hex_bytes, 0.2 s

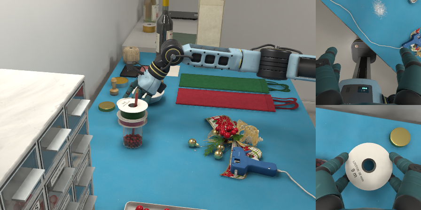R -73 537 1000, -57 82 -4, -6 0 100, 71, tips 19 -43 131, 19 45 131, -19 37 131, -19 -35 131. L 403 269 497, 0 100 0, -61 0 79, 112, tips 19 66 131, 19 -66 131, -19 -66 131, -19 66 131. Camera 594, 1 47 88, 100 -3 0

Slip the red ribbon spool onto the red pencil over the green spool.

92B7EF64F8008008007E4800800800800800800800800800800800800800800800800800800000800800800800800800800800800800800800
